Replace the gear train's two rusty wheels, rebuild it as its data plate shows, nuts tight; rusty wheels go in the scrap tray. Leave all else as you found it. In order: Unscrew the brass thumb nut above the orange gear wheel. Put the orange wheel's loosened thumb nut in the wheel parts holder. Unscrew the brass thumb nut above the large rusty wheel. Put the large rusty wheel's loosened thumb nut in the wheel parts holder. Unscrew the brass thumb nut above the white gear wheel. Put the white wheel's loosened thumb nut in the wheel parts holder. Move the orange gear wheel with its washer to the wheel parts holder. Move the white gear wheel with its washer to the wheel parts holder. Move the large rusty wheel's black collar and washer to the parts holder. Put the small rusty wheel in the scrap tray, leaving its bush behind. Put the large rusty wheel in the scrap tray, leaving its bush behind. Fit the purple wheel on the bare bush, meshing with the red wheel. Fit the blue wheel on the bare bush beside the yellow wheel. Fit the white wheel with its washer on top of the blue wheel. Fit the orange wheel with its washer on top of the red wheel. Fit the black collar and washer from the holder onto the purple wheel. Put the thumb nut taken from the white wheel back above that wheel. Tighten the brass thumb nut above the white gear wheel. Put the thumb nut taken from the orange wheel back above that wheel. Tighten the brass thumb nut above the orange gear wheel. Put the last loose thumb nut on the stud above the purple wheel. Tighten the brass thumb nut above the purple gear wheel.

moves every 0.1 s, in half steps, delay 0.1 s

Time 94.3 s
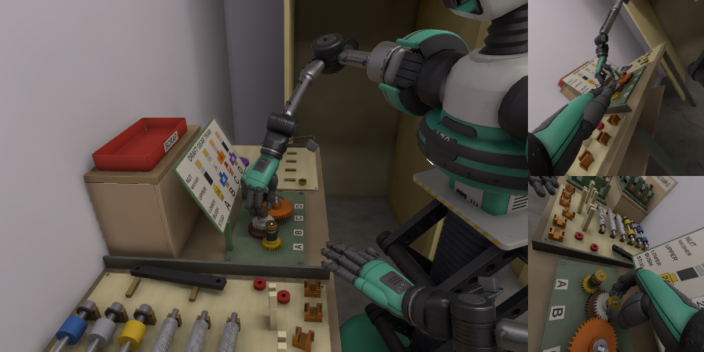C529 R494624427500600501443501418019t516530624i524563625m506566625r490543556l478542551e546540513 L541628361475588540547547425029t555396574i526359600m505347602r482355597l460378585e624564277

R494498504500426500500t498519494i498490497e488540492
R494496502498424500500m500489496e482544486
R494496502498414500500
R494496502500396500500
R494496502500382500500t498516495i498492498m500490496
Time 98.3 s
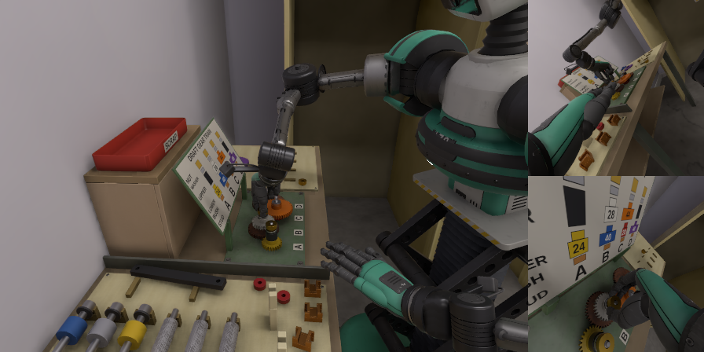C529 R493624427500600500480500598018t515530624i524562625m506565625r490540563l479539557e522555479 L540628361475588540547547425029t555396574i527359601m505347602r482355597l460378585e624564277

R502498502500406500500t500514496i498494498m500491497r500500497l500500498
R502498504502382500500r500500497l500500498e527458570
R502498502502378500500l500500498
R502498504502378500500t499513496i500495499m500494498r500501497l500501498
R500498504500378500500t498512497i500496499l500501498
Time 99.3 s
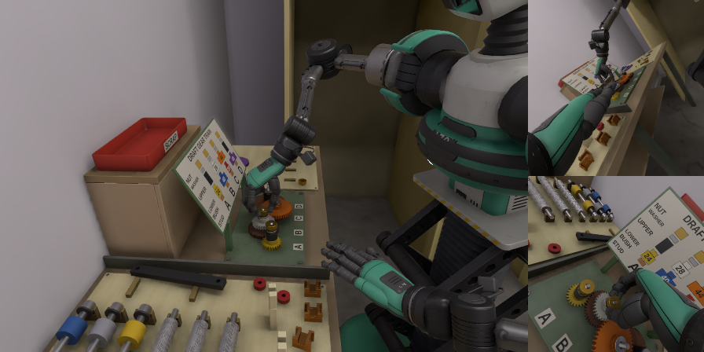C529 R494623427501600500407501463019t517529624i524562625m507565625r490542557l478542551e543544511 L541628361475588540547547425029t555396574i527359600m505347602r482355597l460378585e624564277

R498498506498420500500m500495498e512478508
R496498506498430500500r500501499
R496498506500434500500m500494498e496496496
R496498504500432500500e494524496
R496498504500426500500e490538494
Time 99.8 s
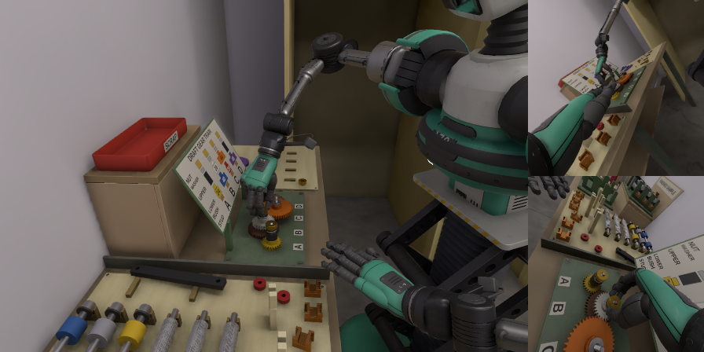C529 R494623427500600501450501413019t516530624i524563625m506565626r490543556l478542551e546540513 L541628361475588540547547425029t555396574i527359600m505347602r482355597l460378585e624564277

R496498502498422500500e482544486
R496496502498412498500e470542472
R496496502500396498500
R496496502500384500500
R496496502500378500500t496506498i499495499
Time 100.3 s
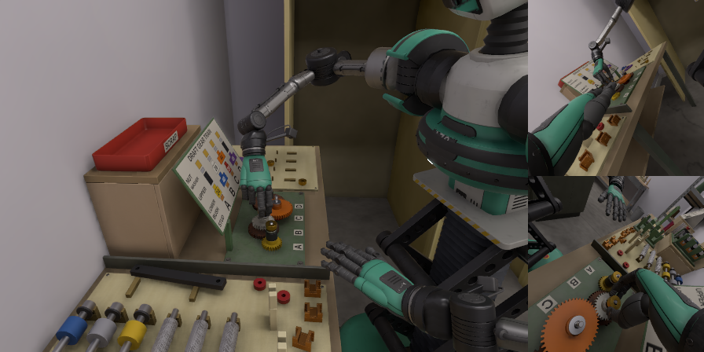C529 R493623428500600501519501402019t515530624i524563625m506566626r490543556l478542551e540550508 L540627361475588540547547425029t555396574i527359600m505347602r482355597l460378585e624564277

R496496502500376498500e433508411
R496496500500376498500
R496494500500402498500t499503499i500498499m500497498
R498494498500448498500t501500500i500501500m500500501
R500496498500508500500t501500500i500502500m500501500e500494502
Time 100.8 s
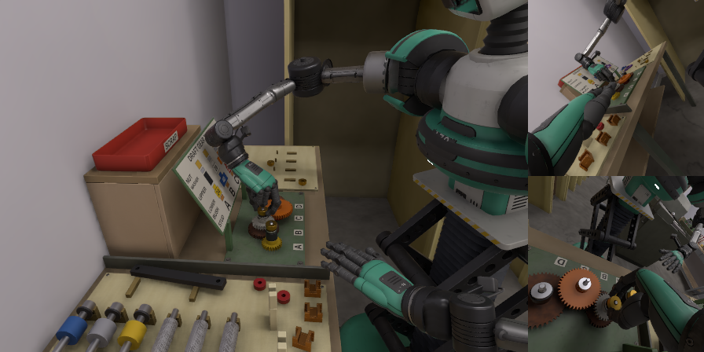C529 R493623428500600500594500467020t514529624i524563625m506566626r490543556l478542551e525553487 L540628361475588540547547425029t555396574i527359600m505347602r482355597l460378585e624564277

R500500498500566500500t501499500i500502500m500502500e525494546
R502502500500606500500t500498500i500502500m500502499
R502502500500620500500t500497500i500503500m500503500
R502500500500624500500t500497500i500504500m500503500e567490587
R500500500498624500500i500503500r500500501
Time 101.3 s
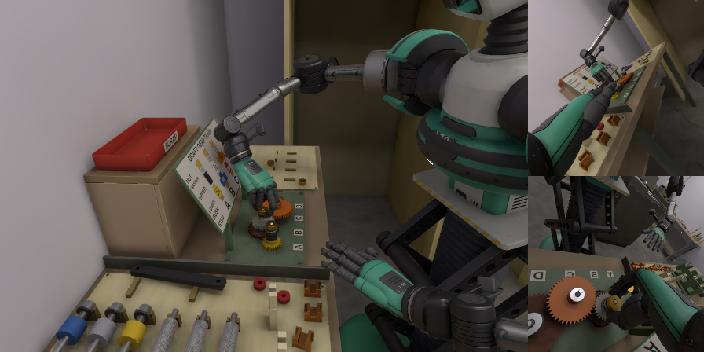C529 R493623428500600501561501421025t514527624i524566625m506569626r490543556l478542551e532552499 L540628361475588540547547425029t555396574i527359600m505347602r482355597l460378585e624564277

R502500498498616500500t500498500r500499502l500499501
R502498498498600500500m500499499r500498506l501498505
R500498498498588500500r500499504l500498504e539480533
R500500500498582502500t501499500r500499506l501498506
R500500500500580500500r500499505
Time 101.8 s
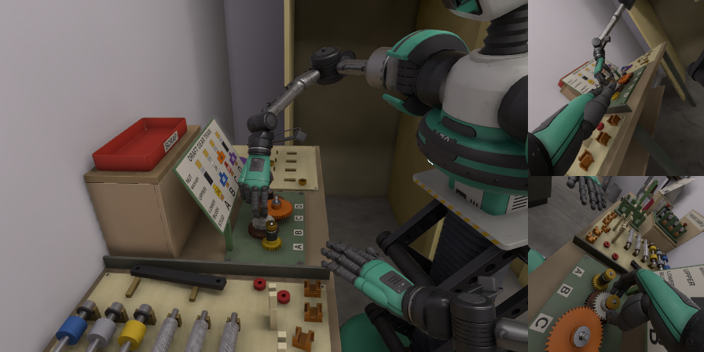C529 R493623428500600501474501403030t514524624i524569625m506570625r490541560l478540555e546548513 L541628361475588540547547425029t555396574i527359600m505347602r482355597l460378585e624564277

R502500498500578500500r500499505l501499504
R498500498500580500500r500500502
R498500498498586502500r500500501l500500501
R496498498498594502500
R498498498500604502500
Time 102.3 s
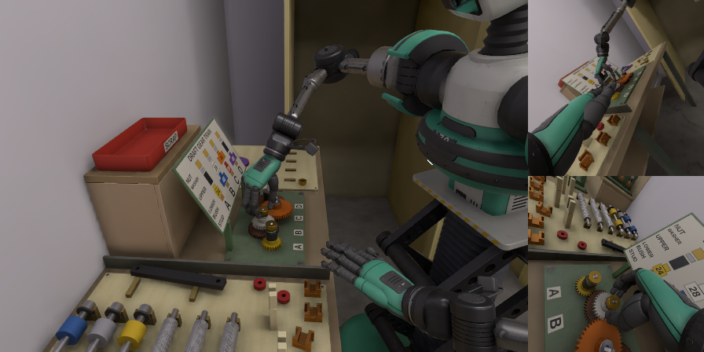C529 R493624427501600500419501441031t515524624i524569625m506570625r490540566l479539559e548549515 L540628361475588540547547425029t555396574i527359600m505347602r482355597l460378585e624564277

R496498500500614502500
R498498500500622502500 Li500500499
R498498500500624500500e425528409
R498500498502624498500
R498500498502624498500t500501500i500499500m500499500e440532401 Li500496495
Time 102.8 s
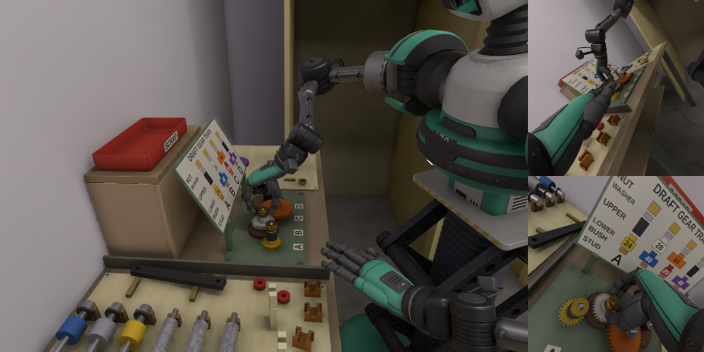C529 R493623427500600498406500533031t515524624i524569625m506570625r490540566l479539559e534555501 L540628361475588540547547425028t555396574i526361602m505347602r482355597l460378585e624564277

R502502498502624498500t500504500i500495500m500495500e451520407
R502500498502622498500e455484413
R500498500502590498500t500504500i500496500m500495500e467470436
R500498500502544498500t500501500i500499500m500499500
R502498500t501512497i499494498m500493497r500500499l500501499
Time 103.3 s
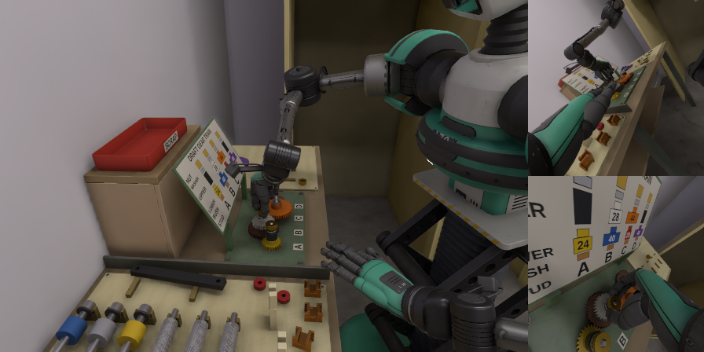C529 R492624427499600500475500597023t515527624i524565625m506567626r490540566l479539559e522556480 L540628361475588540547547425028t555396574i526360601m505347602r482355597l460378585e624564277

Rt503526491i498487496m499486494r500500497l501500498
Rt504534486i498484494m499482492l501500497
R502498500500486500500t503530487i498486495m499484493r500500497l501500497e500482504
R502498502500446500500t501527490i498488496r500500497e504458522
R502498502500404500500t499518494i498492498m500489496r500500497l501500498
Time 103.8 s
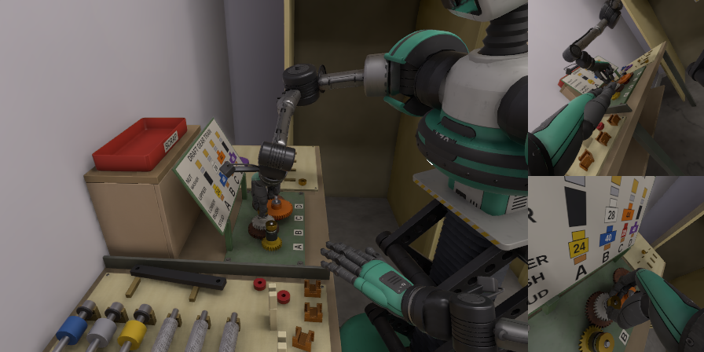C529 R493624427500600500477500597017t517531624i524561624m506565625r490540563l479539556e522555479 L540628361475588540547547425028t555396574i526360601m505347602r482355597l460378585e624564277

R502498504502382500500t498514496i499494498m501491497r500500497l500500498
R502498504502378500500t498513496i499495499m501492498r500500497l500500498
R500498504502378500500t497511497i499496499m500494498l500500498
R500498504500378500500t496509497i500498499m500495498r499501498l500501498
R500500506500376500500t496506498i500499499m500497498e579486593
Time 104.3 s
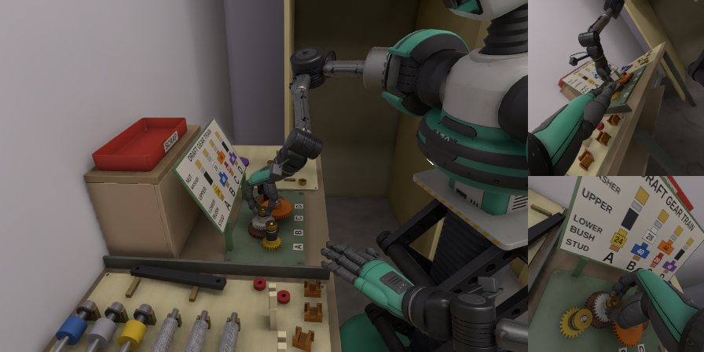C529 R493623426500600500408500540018t517529624i523561625m506564625r491540559l479539553e530547496 L540628361475588540547547425028t555396574i526359601m505347602r482355597l460378585e624564277

R500500506500380500500t495505499m500498499
R500498506500390500500t495507498i500499500m500497499r500502499l500501500
R500500506500402500500t496512496i499495499m500494498e547488539
R498500506500412500500t499518494i498492498m500491497
R498500504498422500500t499516495l500501499
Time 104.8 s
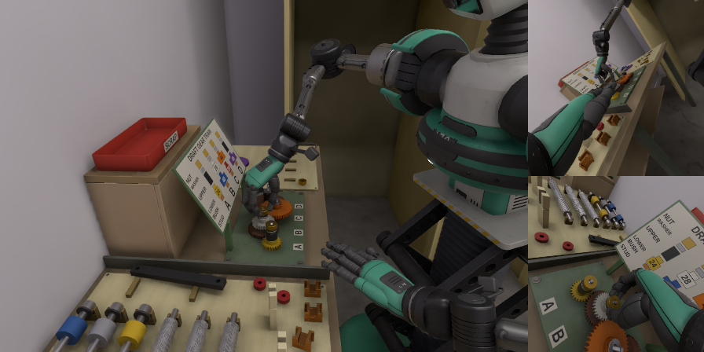C529 R494623427501600501415501447019t515530624i524563625m506565625r490542557l478541552e545544513 L541628361475588540547547425028t555396574i526359601m505347602r482355597l460378585e624564277

R498498504498428500500r500501499
R496498504500430500500t499515496i499492498e496500498
R496498504500428500500t499514496e490522492
R496498502500426498500t498513496i499492498e486538490
R498496502498424498500t498510497i499495499m500493498e482546484
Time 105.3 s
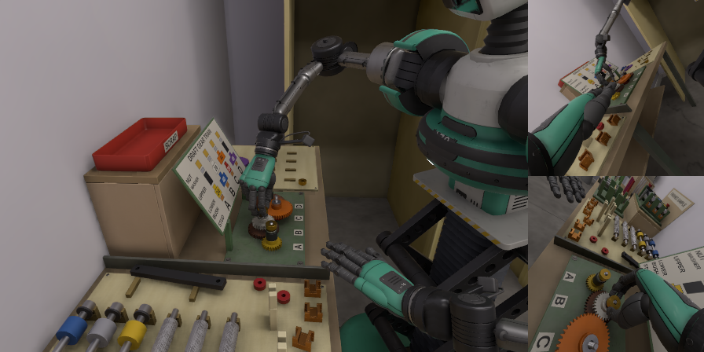C529 R493623427500600501463501407018t516530624i524563625m507565626r490543556l478542551e546543513 L540628361475588540547547425028t555396574i526359601m505347602r482355597l460378585e624564277

R498498502498410498500t498508498i499496499m500494498
R496496504498392500500t498506498i499497499m500495498
R496496502500380500500t498504499m499495498
R498496502500378500500t498503499i500497499m499496498r500499501l501500501e431512419
R498496500500376498500m500495498r500499502l501499501
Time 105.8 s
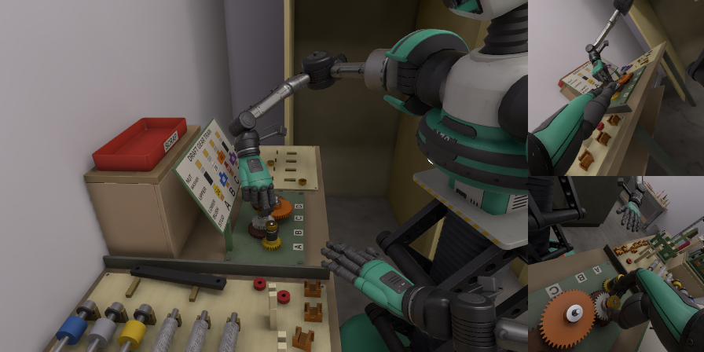C529 R493623428499600500542501409020t515530624i524564625m507566626r490543556l478542551e536551504 L541628361475588540547547425029t555396574i526359601m505347602r482355597l460378585e624564277

R498496500500378498500t499506498i499496499m500495498r500500501
R498496500502410498500t500503499i499498499m500497499l499500500e459498427
Rt501500500i500501500m499500500r500501499l500501499
R500496500502522500500t500499500i500502500m500502500l500501499
R502502500500576500500t500498500i500502500m500502500r500500499
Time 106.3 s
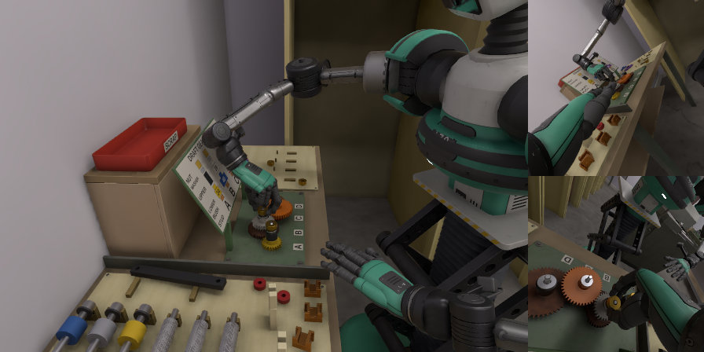C529 R493623428500600500595500469021t515529624i524564625m506566626r490543557l478541552e525552487 L540628361475588540547547425029t555396574i526359601m505347602r482355597l460378585e624564277

R502504502498610500500t500498500i500503500m500503500e551500585
R500502500498622500500t500496500i500504500m500504500
R500500500498624500500t500497500i500504500m500503500
R502498498500624500500m500501500r500499501l500499501e569486575
R504500498498614500500r500498504l500500503
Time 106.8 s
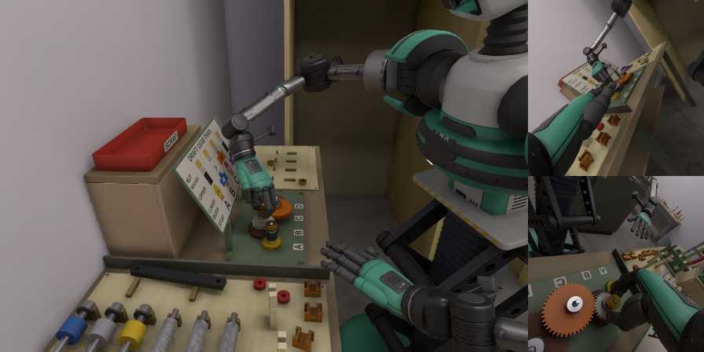C529 R493623428500600501540501408029t515525624i524569625m506571626r490543556l478542551e536552504 L540628361475588540547547425029t555396574i526359600m505347602r482355597l460378585e624564277

R502498498498598500500l500499504
R502500500498586500500r500497504l501497504
R500500498500582502500m500499499r500499506l501498505e524484520
R500500498500580502500
R500498498498578502500
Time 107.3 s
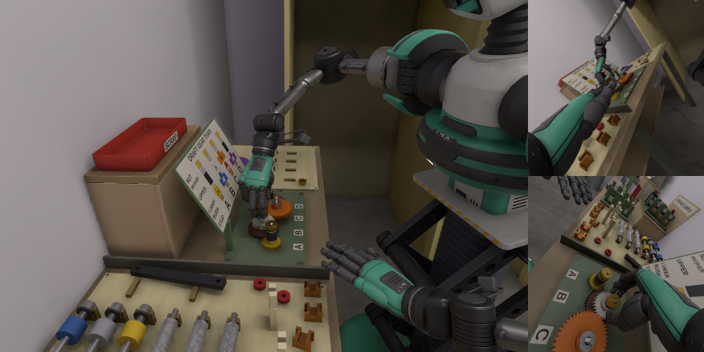C529 R493624428501600501458501409031t515524624i524570625m506570626r491539562l479539556e548548515 L540628361475588540547547425029t555396574i526359600m505347602r482355597l460378585e624564277

R500500500498580500500l500500502
R498500498498588500500
R496498498500594502500
R496498498500606502500
R496498498500616502500
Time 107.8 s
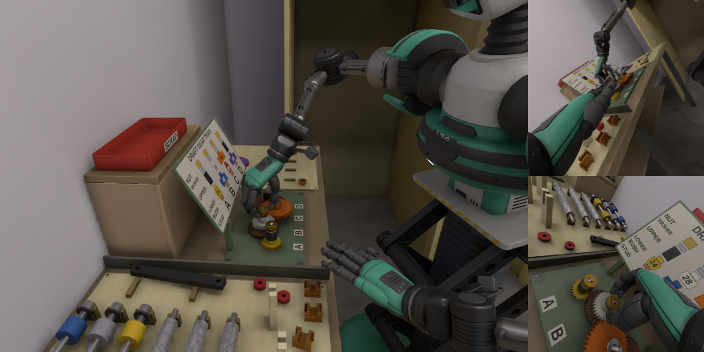C529 R493624427501600500409501458030t515524624i524570625m506570625r490540565l479539560e546550514 L540628361475588540547547425029t555396574i526359600m505347602r482355597l460378585e624564277

R498498498500622500500r500500501
R498500498500624500500e425530407
R500500500500624500500
R500500498502624500500t500501500i500498500m500499500e443528403
R502502498502622496500t500504500i500495500m500496500e449504405
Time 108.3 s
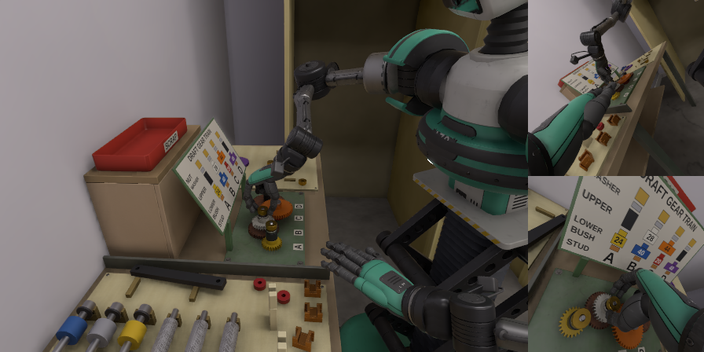C529 R493623427499600498417500555030t515524624i524570625m506570625r490540566l479539560e531557496 L540628361475588540547547425029t555396574i526359600m505347602r482355597l460378585e624564277

R500500498502618496500e453470413
R500496500502582498500i500495500m500496500e469464442
Rt500501500i500499500m500499500
Rt502516495i499492497m500492497r500500498l500500499
Rt504532487i497485494m500484493r500500497l501500497
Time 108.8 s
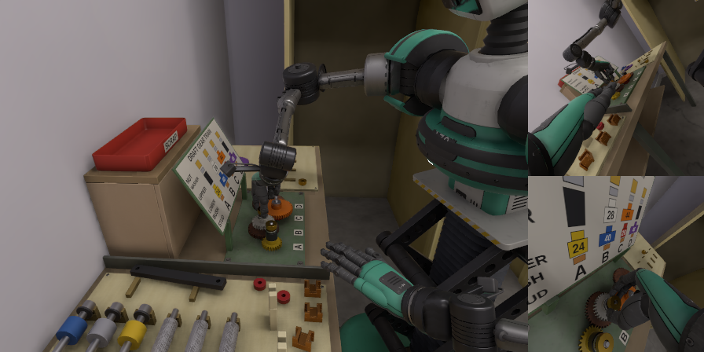C529 R493624427499600500480500598023t515527624i524564625m506567625r490540566l479539560e522555479 L540628361475588540547547425029t555396574i526359600m505347602r482355597l460378585e624564277

R500498500t503527490i498487496m500487495
R500498500500480500500t503529489i498487496m499486494r500500497e500478506
R500498502500436500500r500500497l501500497e506456526
R500496502500398500500t503526490i498489496m500487494
R502498504502382500500t501523491i498491497m500488495r500500497
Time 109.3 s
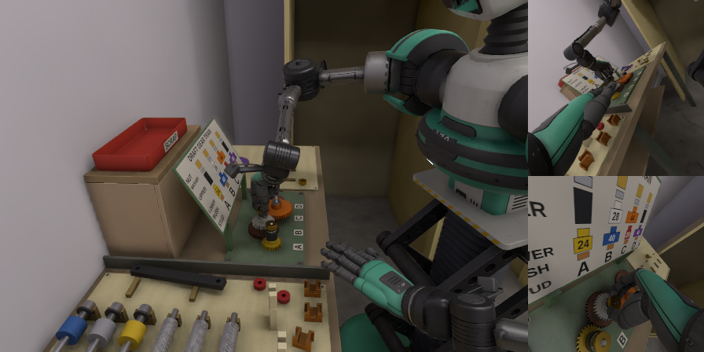C529 R493624427500600499463500593017t516531624i524561625m505565625r491540562l479539556e522551481 L540628361475588540547547425029t555396574i526359600m505347602r482355597l460378585e624564277

R500498504502378500500t500522492i498492497m500490496r499500497l500500498
R500496504502376500500l500500498
R500496504500376500500t498520493i499493498m501492497r500501498l500500498
R500496506500376500500t497518494m501493497r500501498l500501498e579486591
R498496506500382502500t497517494i499494498
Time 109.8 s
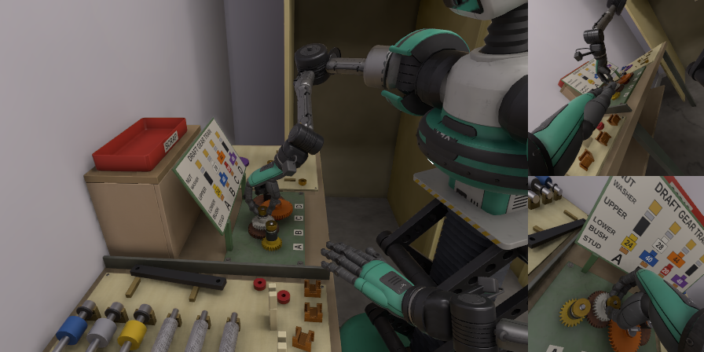C529 R493623427501600500401501516017t518530624i523562625m505564624r490540558l479539553e534545502 L540628361475588540547547425029t555396574i526359600m505347602r482355597l460378585e624565277

R498496504500394502500t496515495m500493497r499501499
R498498506500404500500t496514495l500501499 Li500500499
R498498504500414500500t496515495r500502499e524482520
R496496504498424500500t497516494i499492497m500491496
R496496504498432500500t497519493i499490497m500489496l500501500 Li501496495
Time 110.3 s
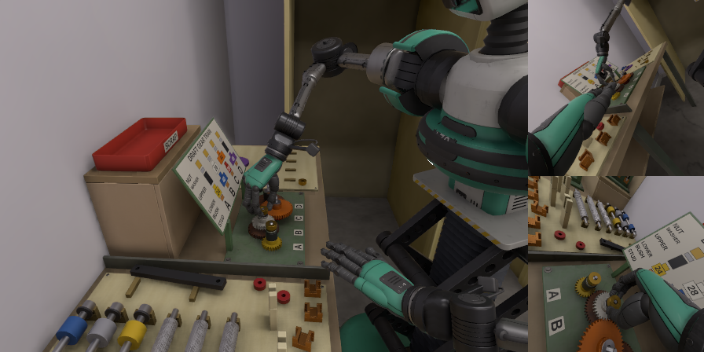C529 R494623427501600501426501433018t516531623i524563625m506566625r490541557l478541551e546543514 L540628361475588540547547425028t555396574i526361602m505347602r482355597l460378585e624564277

R496496504498434500500t498521492m499488495r500501499e494504494
R496496504500430500500t498525490i498487496m499485494e490524492
R496494502500424500500e488538492
R496494502498420500500t498523492m500486495e480544484
R496494502498408498500t498521493i498490497
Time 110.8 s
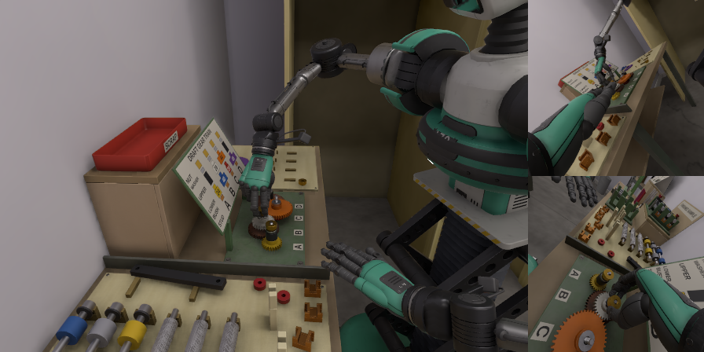C529 R494623428500600501476501403017t515532623i525562625m506566625r490543556l478542551e545545513 L541628361475588540547547425028t555396574i527360601m505347602r482355597l460378585e624564277

R496496502500392498500t499519493i498492497m500487495
R496496500500380500500t500516495i498493498m500489496
R496496500498376500500t500513496i498495499m500490497
R496494500500376498500t500512497m500491497e435508407
R498494500500380498500t500511497i499495499
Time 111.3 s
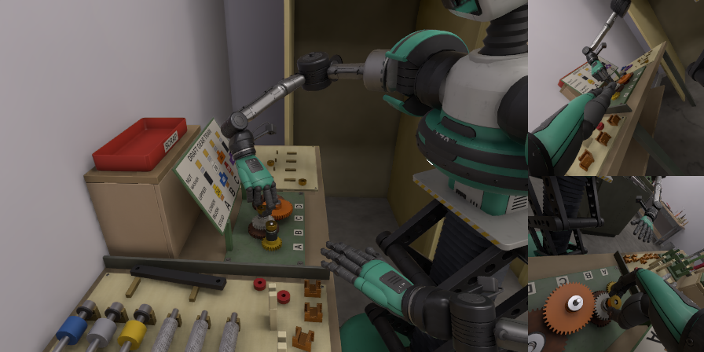C529 R493623428499600500562501422018t513531624i524562625m507567626r490543556l478542551e533551500 L540628361475588540547547425028t555396574i527360601m505347602r482355597l460378585e624564277

R498492498502414498500t500509497i499496498m499492497
R500492498t500508498i499497499
R500492500500490500500t500507498
Rt500511497i499496499m500491497
Rt500512497i499495499
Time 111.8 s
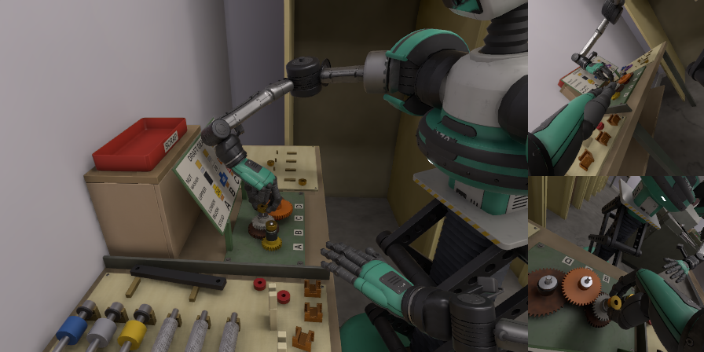C529 R493621428500600500595500469019t514530624i524562625m506566626r490543556l478542551e525552487 L540628361475588540547547425028t555396574i527359601m505347602r482355597l460378585e624564277

Rt500509497i500497499m500492497
hold
R500490500502502500500t500508498i500498499m500493497
R502472504500504500500t500509498i499497499
R504458522500514500500t501513497i499496499m500491497
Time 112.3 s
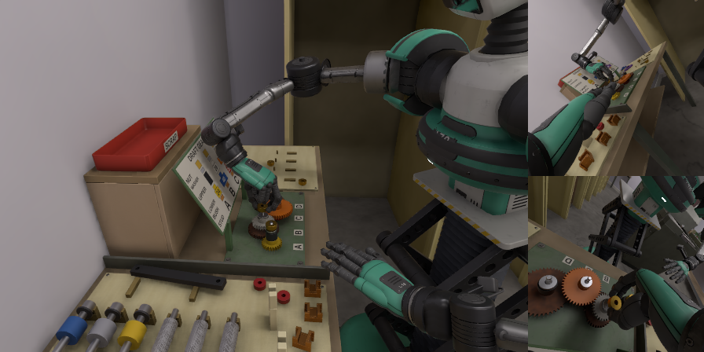C529 R493621428500600500595500469019t514530624i524562625m506566625r490543556l478542551e525552487 L540628361475588540547547425028t555396574i527359601m505347602r482355597l460378585e624564277

R511458558500530500500t501514496e537476567
R519470592500546500500e563478597
R524486614500560500500t501514496i499495499e588488611
R526498620498568498500m499490496e602496606
R524504620498574498500t501515496i499494498m499489496
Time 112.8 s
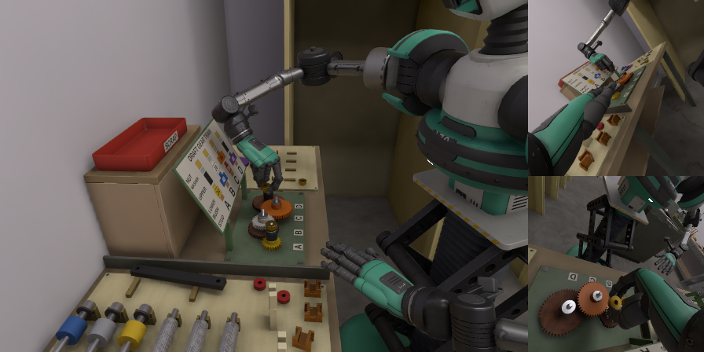C529 R496613444499600500582501443018t514530624i524562625m506566626r490543556l478542551e536547504 L540628361475588540547547425028t555396574i527359601m505347602r482355597l460378585e624564277

R524506618500576498500t501513496i499495498m500490496
R524504618500580498500t501512497i499496499m500491497
R522506620500584500500t501511497i499497499m500492497
R516506620500586500500
R498506616500586500500t500510497
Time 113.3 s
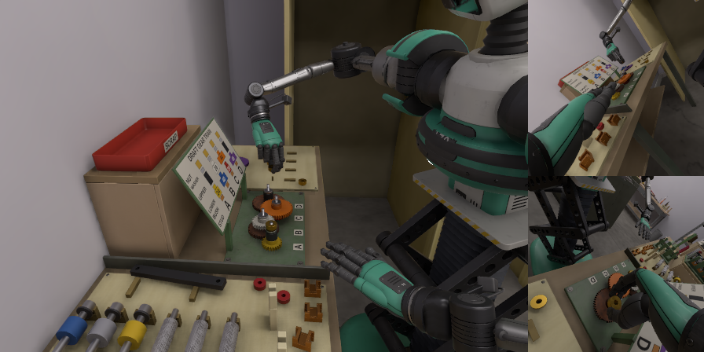C529 R502614476500600500521500402018t514530624i524562625m506566625r490543556l478542551e572546526 L540628361475588540547547425029t555396574i527359601m505347602r482355597l460378585e624564277

R466508605500586500500i500497499m500493497
R431508587500586500500
R405510563500584500500t501512497i499496499m500492497
R389512542500580500500t501514496m500491497
R382518530500576500500i499495499
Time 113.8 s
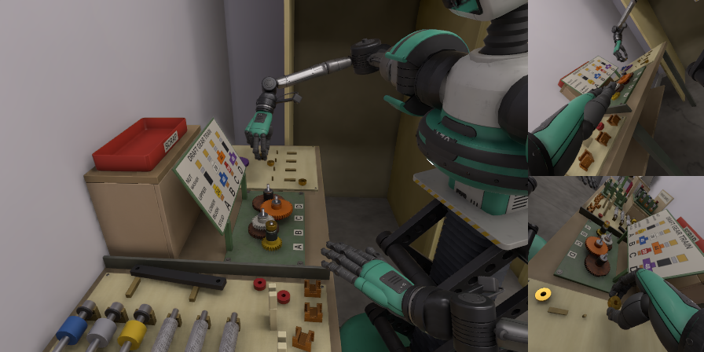C529 R492616498501600500456500410019t514530624i524562625m506566625r490543556l478542551e578546528 L541628361475588540547547425029t555396574i527359600m505347602r482355597l460378585e624564277

R388532522502570500500
R404556517502564500500
R428574511502556502500t500512497i499496499m500492497
R460576505502542502500t500511497i499497499
R482562498502526502500t500510497m500493497
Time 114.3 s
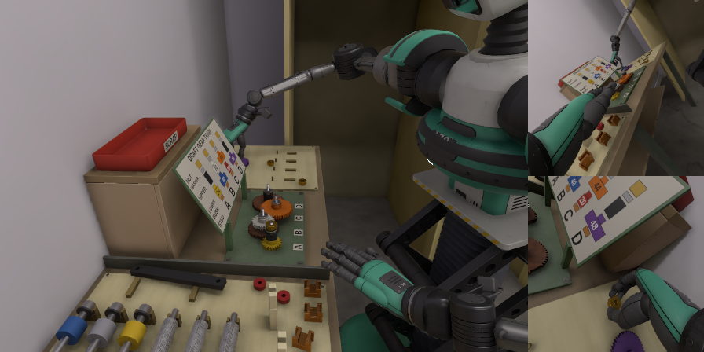C529 R467627505501600499414501450018t515530624i524561625m506566625r490543556l478542551e564549524 L540628361475588540547547425029t555396574i527359600m505347602r482355597l460378585e624564277

R494544496t500509498i500498499e482504492
R498528496e488500494
R500512498t500508498m500494498
R502506498500500500500t500505499i500499500m500496499
R500500500t500501500i499500500m500499500
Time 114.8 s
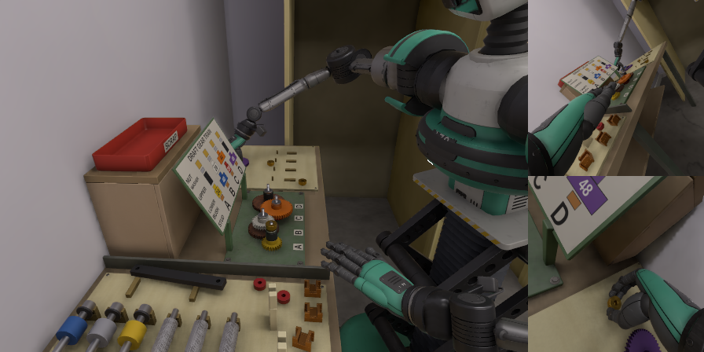C529 R465637504500600500408500460019t514529624i524562625m506566625r490543556l478542551e560550522 L540628361475588540547547425029t555396574i527359600m505347602r482355597l460378585e624564277

Rt500499500i500501500m500501500
R500498500t500499500i500502500m500502500
Rt500498500i500502500m500502500
Rt500498500i500503500m500503500
Rt500494500i500509500m500506500r500498502l500499502
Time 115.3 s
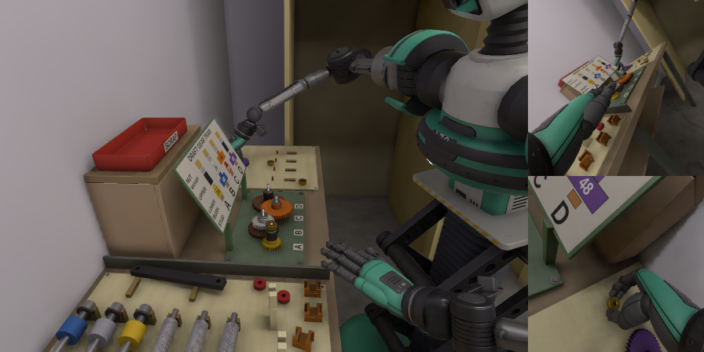C529 R465637504500600500408500460023t514528624i524564625m506568626r490543556l478542551e560550522 L540628361475588540547547425029t555396574i527359600m505347602r482355597l460378585e624564277

Rt500494500m500504500r500499504l501498503
Rr500497505l501498506
Rt501498500r500499506l500500504
Rl500500503
Rr500500504l500500502
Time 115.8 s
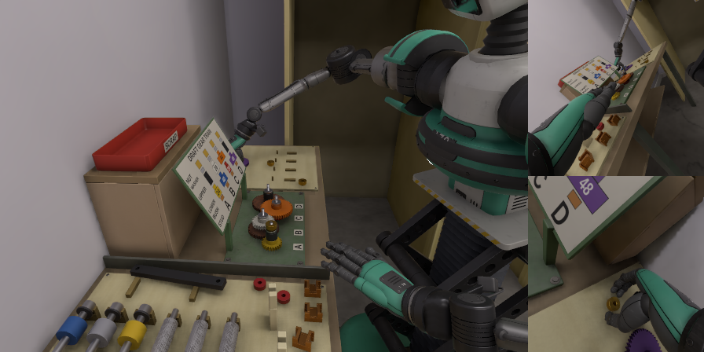C529 R465637504500600500408500460036t514521624i524572625m506572626r490540561l479540556e560550522 L540628361475588540547547425029t555396574i527359600m505347602r482355597l460378585e624564277

hold
Rr500500502
Rl500500501
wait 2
R500478500t500496500i500504500m500504500l501499501
R502454500500502500500t500490500i500510500m500510500
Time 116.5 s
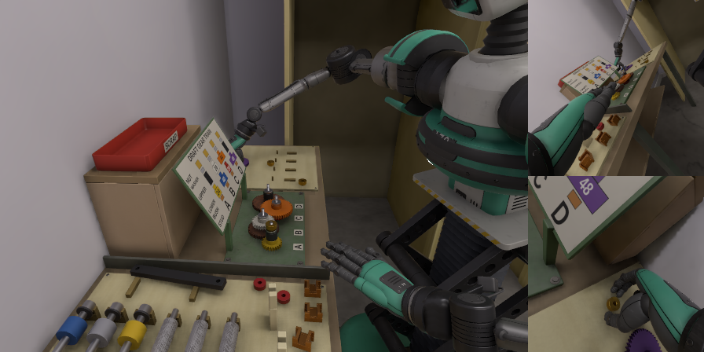C529 R465637504500600500408500460036t515521624i524573625m506573626r490540565l478540559e560550522 L540628361475588540547547425029t555396574i527359600m505347602r482355597l460378585e624564277

R514424504500506500500t500485500i500515500m500515500
R534412507500510500500t500482500i500517500m500517500
R566418515500512500500t500482500i500518500m500518500
R592440519500514500500t500484499i500515500m500516499
R610466512500518500500
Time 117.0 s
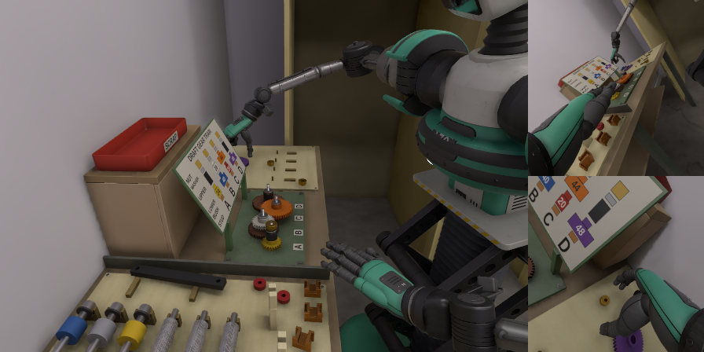C529 R474619506500600500406500467082t515498625i524596626m506596626r490540566l479539560e572547526 L540628361475588540547547425029t555396574i527359600m505347602r482355597l460378585e624564277

R614482494500520498500e618492508 Li500500499
R597490457500520498500t500498500
R571490419500520498500
R544494391500520498500 Li500496495
R524494382500520500500e478508500
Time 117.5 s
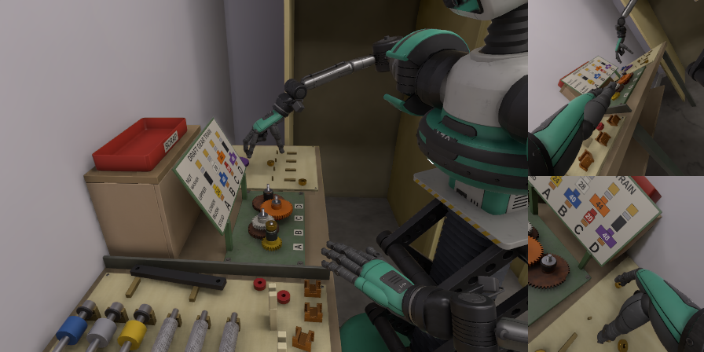C529 R497614494500600500401500485096t515491624i524602625m506603625r490540566l479539560e597544528 L541628361475588540547547425028t555396574i526361602m505347602r482355597l460378585e624564277

R514494378498520500500
R512494380498522500500
R512494380500520500500
R514494380500520500500
R512498378500518500500
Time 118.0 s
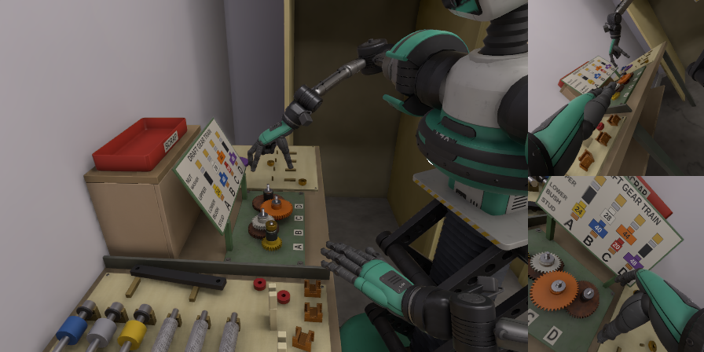C529 R500613467500600500400500500096t515491624i524602625m506603625r490540566l479539560e585546528 L540628361475588540547547425028t555396574i526360601m505347602r482355597l460378585e624564277

R512510384498516500500
R509538408498512500500
R507564438498510498500e411516459
R504568468
R500552488500502500500
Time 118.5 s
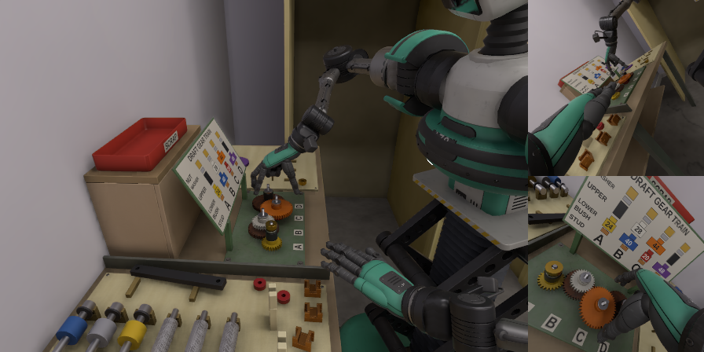C529 R503621444500600500401500511096t515491624i524602625m506603625r490540566l479539560e557550520 L540628361475588540547547425028t555396574i526360601m505347602r482355597l460378585e624564277

R500530500
hold
hold
hold
R500510496500502500500
R500522494500506500500
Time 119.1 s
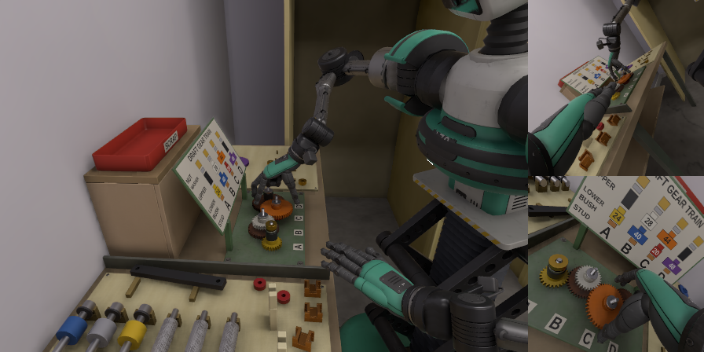C529 R503627443500600500401500512096t515491624i524602625m506603625r490540566l479539560e553551518 L540628361475588540547547425028t555396574i526360601m505347602r482355597l460378585e624564277

R500528496
R500524500
R500514500
hold
hold
